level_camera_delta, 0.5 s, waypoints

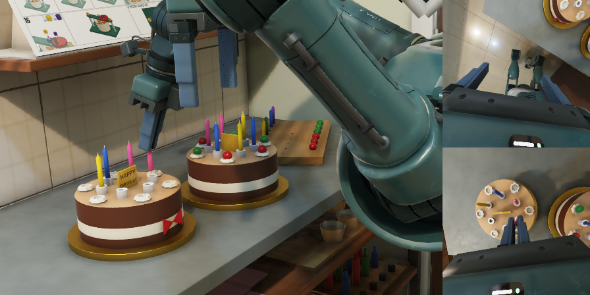R -139 272 1052, -31 94 15, 42 0 91, 7. L -22 139 787, 0 100 0, 39 0 92, 110. Base. Camera 427, -2 27 96, 100 6 0

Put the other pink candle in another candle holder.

R502518500500499500498 L500500501500500500500 B500500500
